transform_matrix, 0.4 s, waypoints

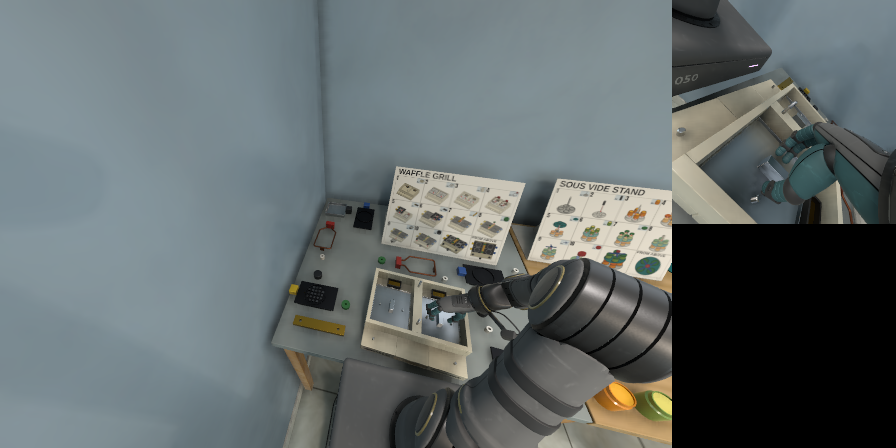R 332 -60 60, 0 1 -100, 7 100 1, 34, tips 13 16 105, 20 63 106, 6 63 106. Base. Camera 19 176 695, 69 15 -71, 21 -98 0
matrix: -0.998 0.066 0.002 0.332 0.066 0.998 0.011 -0.060 -0.001 0.011 -1.000 0.060; gripper: 0.034; thumb: 0.013 0.016 0.105; index: 0.020 0.063 0.106; middle: 0.006 0.063 0.106
base: 0.000 0.000 0.000

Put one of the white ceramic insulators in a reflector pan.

matrix: -0.997 0.067 -0.032 0.355 0.067 0.998 0.019 -0.008 0.034 0.016 -0.999 0.114
